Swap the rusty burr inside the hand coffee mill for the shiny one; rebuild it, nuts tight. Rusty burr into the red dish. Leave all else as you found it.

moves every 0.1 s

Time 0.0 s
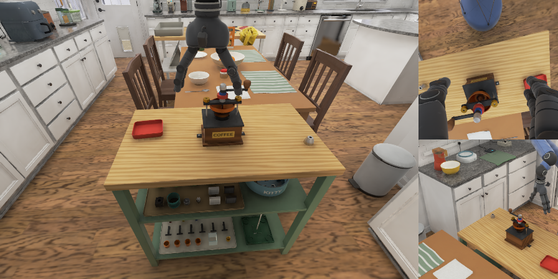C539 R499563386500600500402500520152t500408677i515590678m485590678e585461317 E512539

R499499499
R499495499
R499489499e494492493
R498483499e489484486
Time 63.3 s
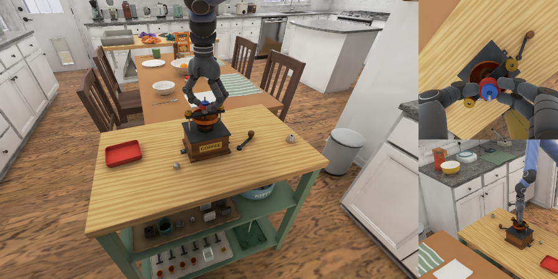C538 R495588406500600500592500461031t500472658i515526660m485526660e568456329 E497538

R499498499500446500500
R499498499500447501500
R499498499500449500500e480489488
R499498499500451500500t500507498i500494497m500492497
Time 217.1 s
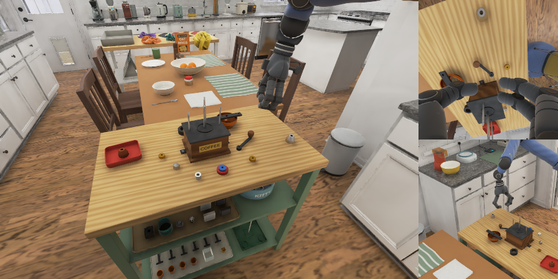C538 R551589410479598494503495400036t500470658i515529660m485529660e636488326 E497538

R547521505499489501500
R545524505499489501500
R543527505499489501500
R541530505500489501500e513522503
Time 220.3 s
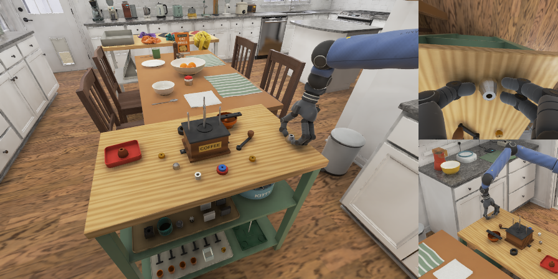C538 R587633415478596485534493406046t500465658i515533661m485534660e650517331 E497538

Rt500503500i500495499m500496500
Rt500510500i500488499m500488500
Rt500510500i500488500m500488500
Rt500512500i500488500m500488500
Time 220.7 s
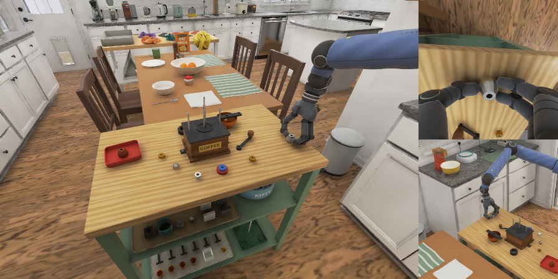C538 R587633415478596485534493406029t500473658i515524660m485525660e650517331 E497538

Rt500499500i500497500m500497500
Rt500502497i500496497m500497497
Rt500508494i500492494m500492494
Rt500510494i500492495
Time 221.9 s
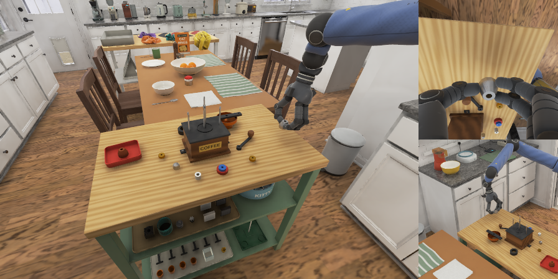C538 R574612414478596485534493406026t500474659i515522661m485522661e646507330 E497538

R460464496500500500500
R459465495
R458466494
R456467494
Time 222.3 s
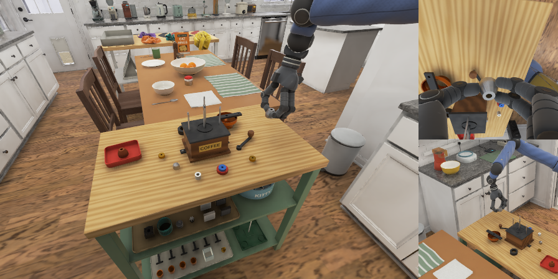C538 R556598412478596486534494406026t500474659i515522661m485522661e638500332 E497538

R455467495e476484509
R455469495e474481508
R455470494e470474505
R455471494e470475504
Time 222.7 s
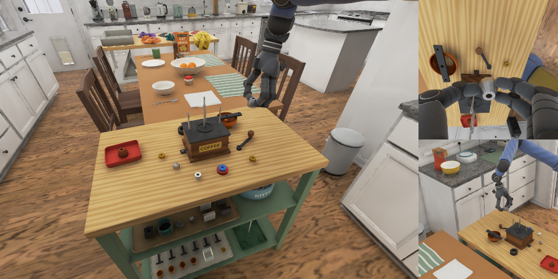C538 R537586410478596485534493406026t500474659i515522661m485522661e627491335 E497538

R454471494e472483506
R453473494e472489509
R453475494e471490510
R452477494e470491510
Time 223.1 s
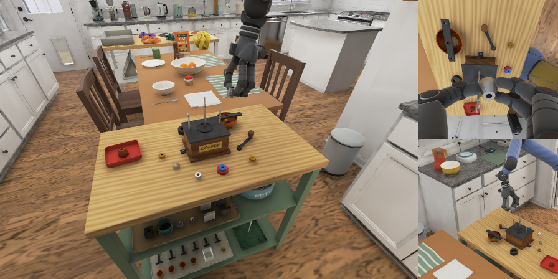C538 R518575408478596485534493406026t500474659i515522661m485522661e614483338 E497538

R451480494e469492510
R453485494
R458492494
R470502496
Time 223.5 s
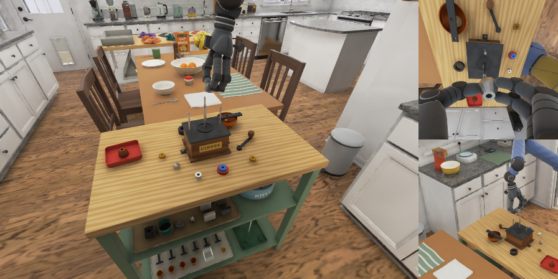C538 R501570406478596485534493406026t500474659i515522661m485522661e602480342 E497538

R482509497
R492509498
R497505498
R499501499
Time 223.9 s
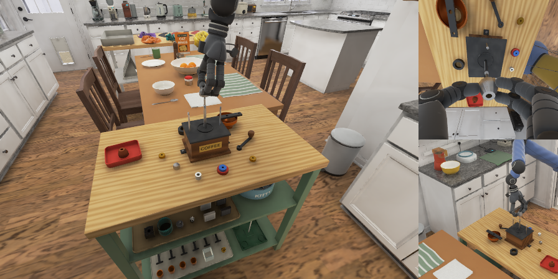C538 R496574405478596485534493406026t500474659i515522661m485522661e600483344 E497538

hold
hold
R499500499
R498503500
R498505500
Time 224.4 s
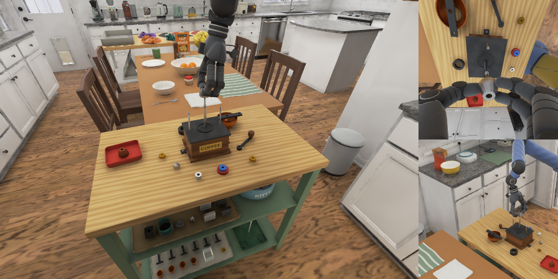C538 R496575405477596485534493406026t500474659i515522661m485522661e600484345 E497538

R499505499
R499505498
R499506498
R499507499
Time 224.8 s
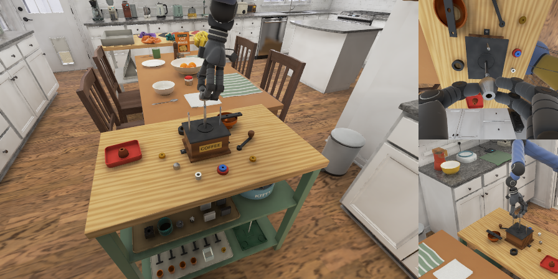C538 R496578405478596485534493406026t500474659i515522661m485522661e601485346 E497538

R499509499
R499513499
R499518499
R499520499
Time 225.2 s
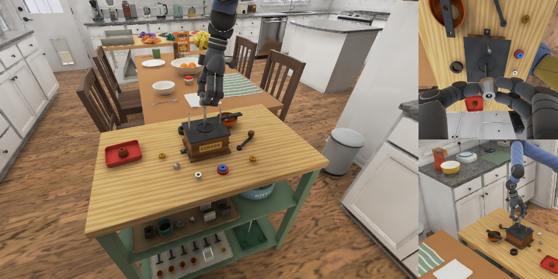C538 R496584405478596485534493406026t500474658i515522661m485522661e601489348 E497538

R499520499
R499520499e501510506
R499520498
R499520498i500484491
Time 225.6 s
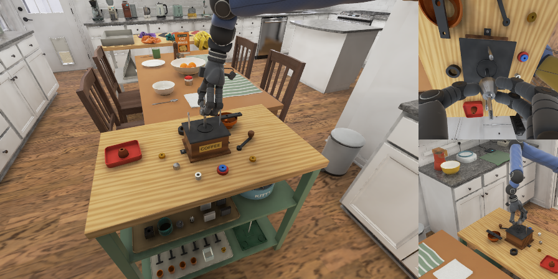C538 R496594405478596485534493406026t500474659i515522661m485522661e602493350 E497538

R499520499
R499520499
R499520499
R499519499
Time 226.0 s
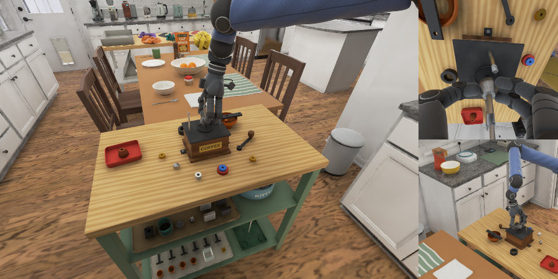C538 R496603405478596485534493406026t500474659i515522661m485522661e603499353 E497538

R499517499
R499512498
R499505498
R499501499
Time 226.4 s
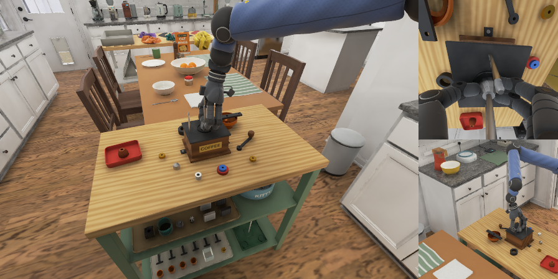C538 R496609405477596485534493406026t500474659i515522660m485522660e603502354 E497538

hold
hold
Rt500509496i500491496m500492496
R499500499t500499500i500499500m500499500
R499499499t500498500i500501500m500501500
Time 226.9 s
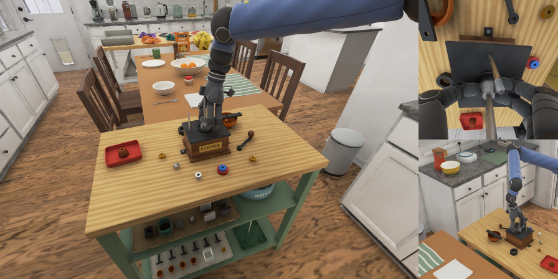C538 R496609406478596485533493406026t500474659i515522660m485522661e603502355 E497538

R499498499t500497500i500503500m500503500
R499496499t500496500i500505500m500505500
R499492498t500493500i500510500m500509500
R499485498t500494500i500509500m500509500
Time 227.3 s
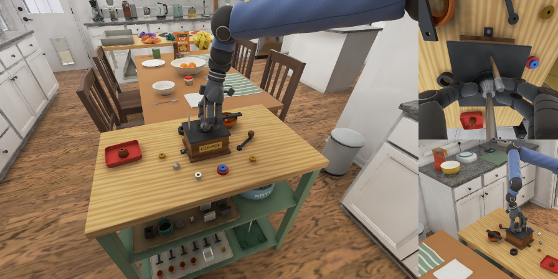C538 R496608405477596485534493406036t500469659i515527660m485527661e603501354 E497538

R499480499
R499482499e496490496
R499488499m500501499
R499493499
